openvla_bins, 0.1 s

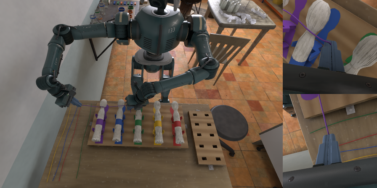R -348 59 776, 32 53 79, -8 84 -53, 0. L -68 79 789, -48 46 75, 86 5 51, 0. Base. Camera 771, 2 -56 -83

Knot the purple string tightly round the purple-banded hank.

128 128 128 128 128 128 0 128 128 128 128 128 128 0 128 128 128
